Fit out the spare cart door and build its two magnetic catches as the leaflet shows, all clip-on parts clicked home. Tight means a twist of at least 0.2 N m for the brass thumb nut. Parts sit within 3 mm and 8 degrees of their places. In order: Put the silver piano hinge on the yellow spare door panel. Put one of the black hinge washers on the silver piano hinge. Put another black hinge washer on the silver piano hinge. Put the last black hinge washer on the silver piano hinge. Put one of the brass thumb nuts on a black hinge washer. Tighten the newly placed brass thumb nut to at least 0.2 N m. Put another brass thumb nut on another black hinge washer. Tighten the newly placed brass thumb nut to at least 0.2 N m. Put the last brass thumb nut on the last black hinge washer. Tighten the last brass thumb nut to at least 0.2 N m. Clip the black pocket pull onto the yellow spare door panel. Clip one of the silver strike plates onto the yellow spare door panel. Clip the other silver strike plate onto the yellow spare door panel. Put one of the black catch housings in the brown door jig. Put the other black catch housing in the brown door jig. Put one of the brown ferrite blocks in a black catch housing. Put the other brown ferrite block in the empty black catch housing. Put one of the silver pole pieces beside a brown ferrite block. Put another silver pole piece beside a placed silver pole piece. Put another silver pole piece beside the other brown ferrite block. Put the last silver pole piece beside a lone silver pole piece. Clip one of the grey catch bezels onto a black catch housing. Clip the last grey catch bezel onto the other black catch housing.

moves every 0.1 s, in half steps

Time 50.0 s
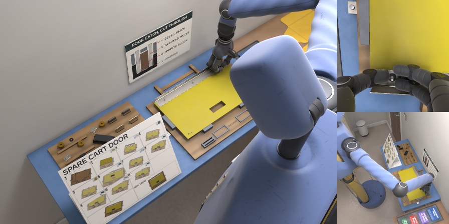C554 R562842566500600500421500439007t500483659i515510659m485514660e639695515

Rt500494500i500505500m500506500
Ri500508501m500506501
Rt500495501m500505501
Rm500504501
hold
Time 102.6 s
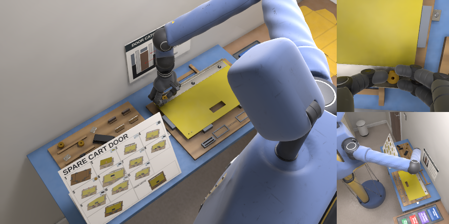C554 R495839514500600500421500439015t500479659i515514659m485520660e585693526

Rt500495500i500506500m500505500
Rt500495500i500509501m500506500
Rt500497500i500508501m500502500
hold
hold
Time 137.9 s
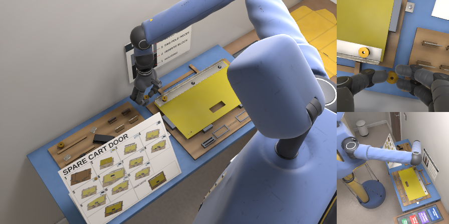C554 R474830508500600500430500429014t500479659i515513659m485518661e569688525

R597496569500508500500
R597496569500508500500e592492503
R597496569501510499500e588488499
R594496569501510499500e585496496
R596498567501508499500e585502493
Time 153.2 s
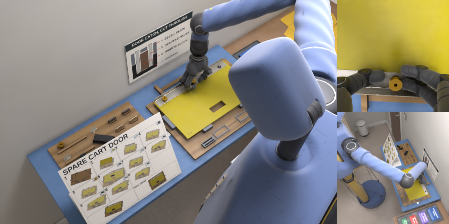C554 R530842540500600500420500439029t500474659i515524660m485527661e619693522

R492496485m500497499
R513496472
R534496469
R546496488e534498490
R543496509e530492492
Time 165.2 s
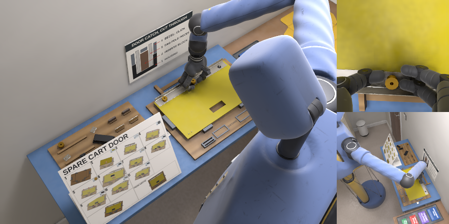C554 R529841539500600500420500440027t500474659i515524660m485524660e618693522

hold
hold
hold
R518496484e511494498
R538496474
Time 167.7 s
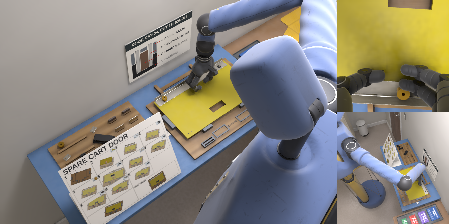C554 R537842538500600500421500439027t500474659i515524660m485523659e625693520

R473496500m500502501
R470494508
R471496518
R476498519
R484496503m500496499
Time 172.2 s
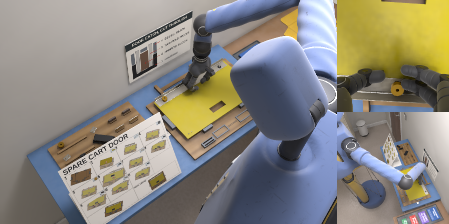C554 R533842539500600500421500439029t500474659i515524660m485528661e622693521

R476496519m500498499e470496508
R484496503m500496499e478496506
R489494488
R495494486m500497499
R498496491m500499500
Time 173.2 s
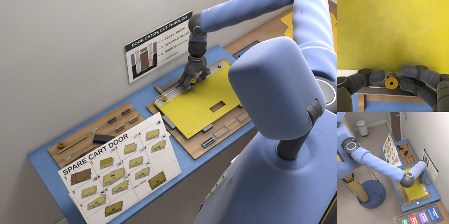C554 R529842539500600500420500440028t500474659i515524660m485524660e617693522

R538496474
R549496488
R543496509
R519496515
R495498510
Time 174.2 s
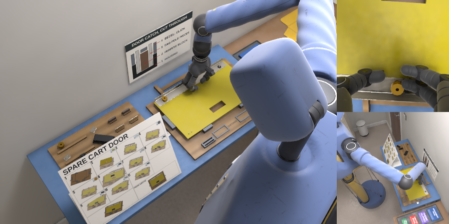C554 R532842539500600500421500439029t500474659i515524660m485528661e621693521

R478496517e471500507
R484496503m500496499e480500505
R492496485m500496499e489502502
R514496471e511498498
R534494469e529498493
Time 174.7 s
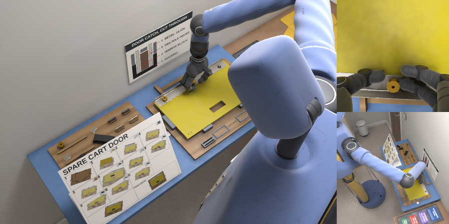C554 R532842537500600500420500440028t500474659i515524660m485524660e619692522

R543496488
R541496509
R522498515
R498498510
R482498500
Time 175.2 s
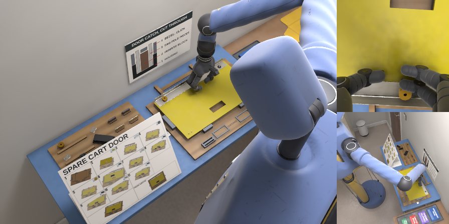C554 R538842539500600500420500439027t500474659i515524660m485524660e625692520

R476496494
R472494499m500502501
R468494507
R469496517m500503501
R478498520m500499500
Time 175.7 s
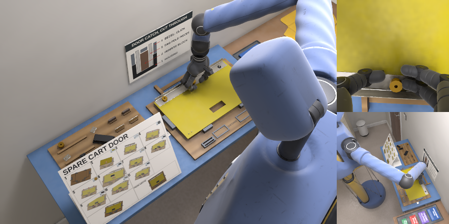C554 R531842540500600500421500439030t500474659i515524660m485528661e620693522

R484496506m500497499
R491496484m500496499
R511494471
R534494469
R546496488
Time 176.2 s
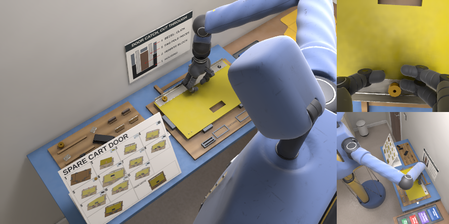C554 R534841536500600500420500440028t500474659i515524660m485525660e622693521

R543498509e530496492
R519498515e509498498
R495498510e487502504
R482498500e478504506
R475496496m500501500e478504506
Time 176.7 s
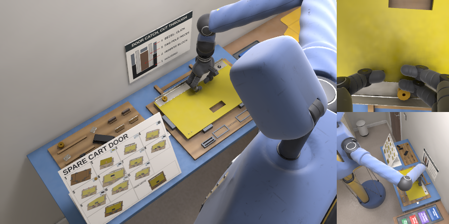C554 R537842538500600500421500439026t500474659i515524660m485521659e625693520

R470494500e470502508
R467494508m500505502
R468494518m500504501
R472496523
R484498506
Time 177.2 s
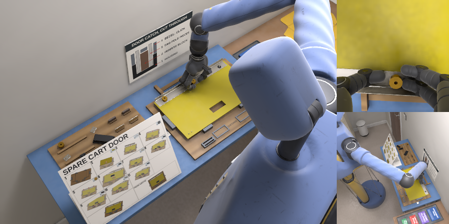C554 R530842541500600500421500439029t500474659i515524660m485528661e618693522

R489496485m500497499
hold
R498494491m500498500
hold
hold
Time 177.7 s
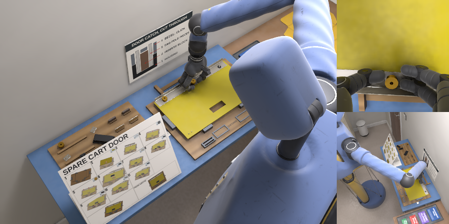C554 R529842539500600500420500440028t500474659i515524660m485525660e617693522

hold
hold
R502478496
R497458494
R475456482500504500500
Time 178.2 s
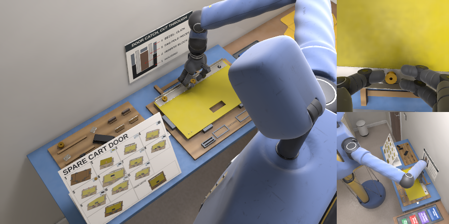C554 R528836538500600500420500440028t500474659i515524660m485525660e619692522

R449464468500506500500
R422480452501508499500e430498515
R403492442501510499500e407502516
R393496438500510500500e404508513
R394498433500510500500e403514509
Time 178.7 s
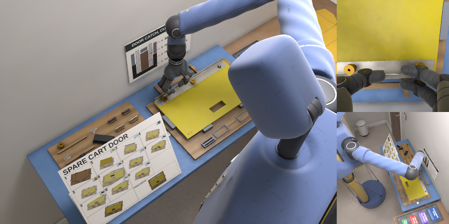C554 R503833524500600501415500447028t500474659i515524660m485525660e600691525

R397498434500510500500e401512506
R397496434501512501500e399512502
R396494435501512501500e401514498
R394496436500510503500e393516492
R394498436500510500500e394518487
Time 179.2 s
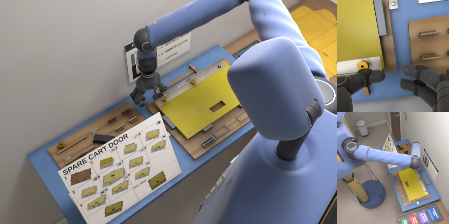C554 R474833507499600501410500457028t500474659i515524660m485525660e571695525

R394496436500510500500e399518483
R396498435501512501500e396522478
R396496435501512501500e398518473
R396496435501510501500e400516469
R396498435501510501500e397516463
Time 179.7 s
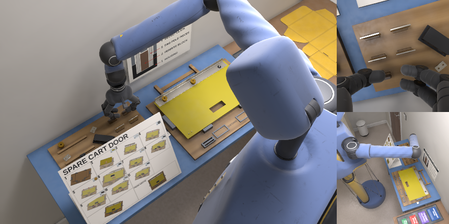C554 R445833489500600501406500467028t500474659i515524660m485525660e541699518

R396498435501510501500e402518459
R394496434501510501500e398520452
R396496435501512501500e399516448
R396496435501512501500e404514444
R394496436501510501500e407518438
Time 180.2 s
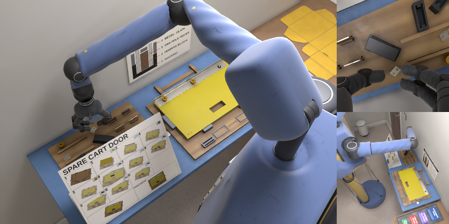C554 R415833471500600501403500477028t500474659i515524660m485525660e512703504

R394496436501510501500e406520431
R396498435501510501500e405518424
R399500435503510503500e411516422
R410512441503510503500
R427526452501508501500
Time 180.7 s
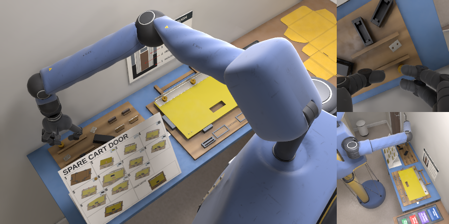C554 R388835455500600502401500487028t500474659i515524660m485525660e487707484

R457532474
R485530489
R500520497
hold
hold
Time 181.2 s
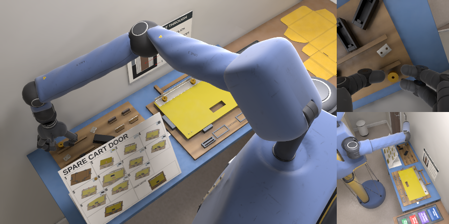C554 R384841453499600502401499488028t500474659i515524660m485525660e482712477

hold
R496502504
R494508511
R497514508
R501518501
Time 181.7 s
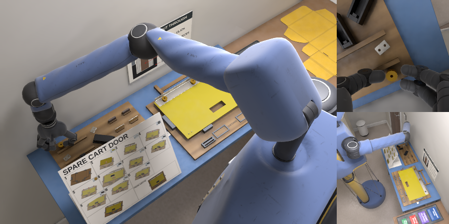C554 R383844455499600502401499487028t500474659i515524660m485525660e482714476

R501514499
R500510497
hold
hold
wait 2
Rt500504500i500496500m500496500
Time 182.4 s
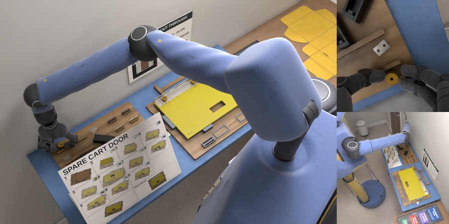C554 R383846455499600502401499488028t500474659i515524660m485525660e481716475

Rt500505500i500495500m500495500
Ri500495500m500495500
Rt500504500i500495500m500495500
Ri500496500m500496500
Rt500500499i500499499m500499499
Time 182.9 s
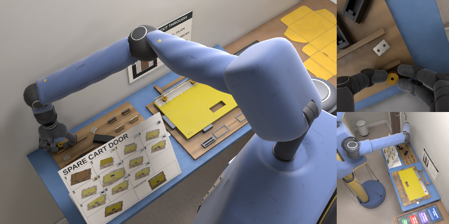C554 R383846455499600502401499488017t500479660i515517660m485519661e481715475

Rt500502498i500499499m500497498
Rt500504496i500498498m500496497
hold
R501486499t500506497i500496499m500494498
R501476499
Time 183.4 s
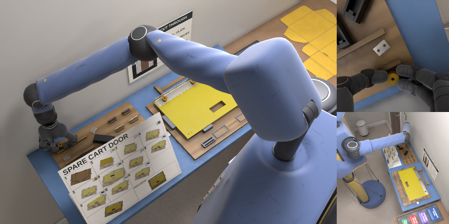C554 R383845455499600502401499487015t500479658i515515658m485520660e482715475

R500470497m500492497e499482501
R502470496
R500480497500502500500i500499500m500491496
Rt500506498
R500498497500500500500
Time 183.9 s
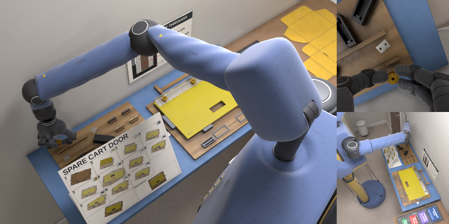C554 R383840455498600502401499488014t500480658i515512658m485520661e482711477

hold
R502494496
R503478497
R507462502
R530452516500498500500t500505497
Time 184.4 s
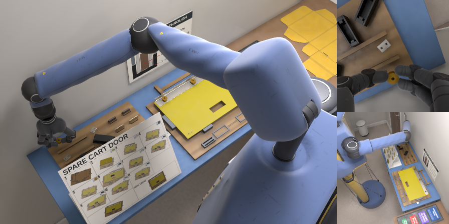C554 R384836455498600502401499488014t500480659i515512658m485520661e483709479

R558454529500494500500
R583470544500492500500e567474569
R599488553499492499500e581482572
R605498556499492499500e587492570
R603498555499492499500e587492564
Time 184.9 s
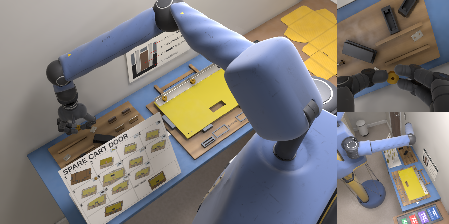C554 R407830468497600502402498481014t500480659i515512658m485520661e504702499

R603498555500492497500e588490558
R605496554500492497500e593490556
R605496554499490499500t500505498e595492552
R603498555499490499500e598494546
R605498557499492499500e600494542
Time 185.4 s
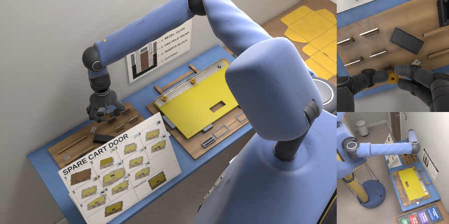C554 R435830484497600502404498473014t500480659i515512658m485520661e531699514

R605498557499492499500e601490538
R603498555500492497500e599492532
R602496556501492499500t500504497m500492497e600490528
R602498556500492500500m500493497e602490524
R602496559499492499500i500501501e604488520
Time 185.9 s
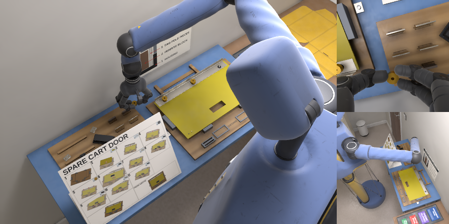C554 R464830501497600502406498465014t500479659i515512658m485519661e560695523

R600496561499492499500t500504498e598490514
R596496562499490499500e597492509
R597498566501490499500e596494505
R596498567501492499500e596492502
R594496569500492500500e595492498
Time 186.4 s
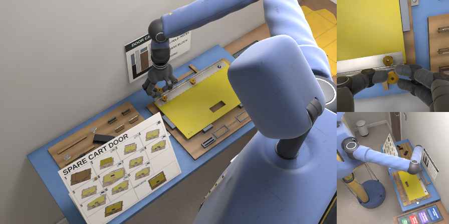C554 R491830520498600502410499457014t500479659i515513659m485519661e589692526

R593496567500492500500e589492495
R594496569501492499500
R594498569500492497500
R593496570501492499500
R594496569501492499500e573496485
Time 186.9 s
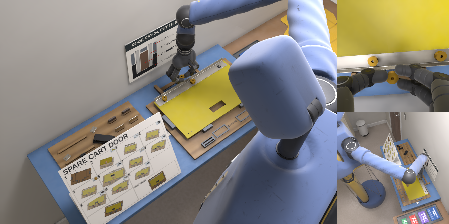C554 R515830538498600501413499450014t500479659i515513659m485519661e613690523

R594496569500492500500e569494484
R591496569500492500500e559496485
R594496569501492499500e558500483
R593496567501492499500e552498483
R585496561501492499500
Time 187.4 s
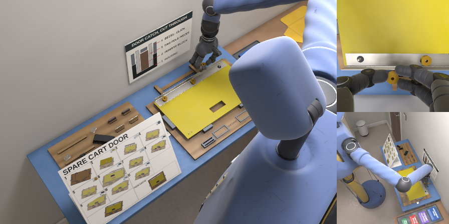C554 R544830560498600501418499443014t500479659i515513659m485519661e631689518

R569496553500494500500
R549510534501496499500
R523516517
R507510505
hold
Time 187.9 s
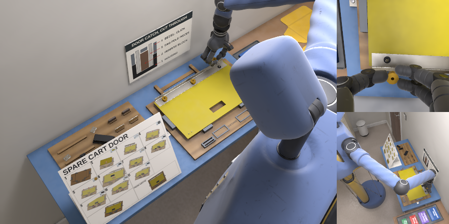C554 R555833569498600501420499440014t500479659i515513659m485519661e635690517

hold
hold
R515498489500498500500
R529500485
R533504483
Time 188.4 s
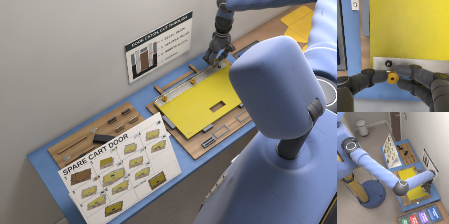C554 R557834568498600501420500439014t500479659i515513659m485519661e639690516

R529510485
R518514490
R506512495499500501500
R500510497
R500508497
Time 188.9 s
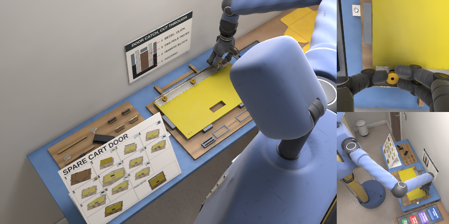C554 R562838566498600501421499439014t500479659i515513659m485519661e641691515

hold
hold
R502500496i500499500m500494498
Rt500501499i500499500m500498499
Rt500499500i500501500m500501500
Rt500498500i500503500m500502500
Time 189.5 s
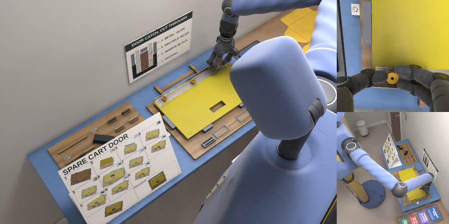C554 R562838566497600501421498439014t500479659i515512659m485519660e641691515

Rt500496500i500505500m500504500
Rt500495500i500505500m500505500
Ri500509501m500506500
Rm500503500
Ri500506501m500501500
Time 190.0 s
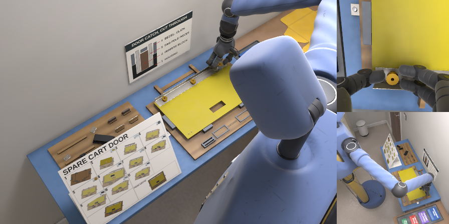C554 R562839566498600501421498439027t500474659i515522660m485525661e641691515

hold
hold
R502496493500500497500
R506498486499500496500t500501500
R520502477
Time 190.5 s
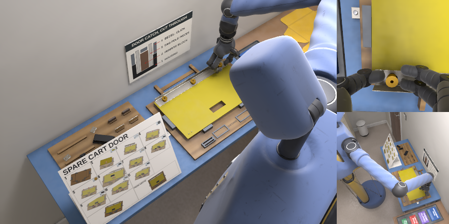C554 R563839565499600500421499439029t500473659i515524660m485525661e640691515

R537506472e522498491
R547506490
R542504511
R521504514
R497502508
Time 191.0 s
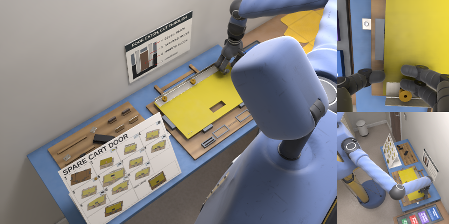C554 R572841565499600500421499439028t500474659i515524660m485525660e646691512

R483498499
R478496493
R473496497
R471496507500500500500m500501500
R472496514
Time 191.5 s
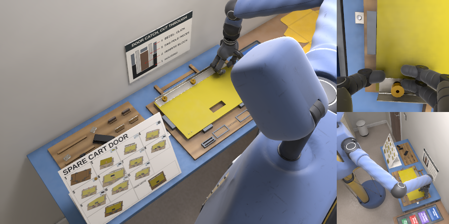C554 R567841564499600500421499439029t500474659i515524660m485527661e642691514

R478496517
R483496505m500496499
R489494485
R511494471m500496499
R534494469m500499500
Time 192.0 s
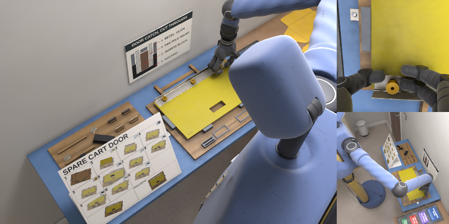C554 R565841564500600500421500439027t500474659i515524660m485524660e641692515

R546496488
R543496509m500501500
R519498515
R497498511
R482496500
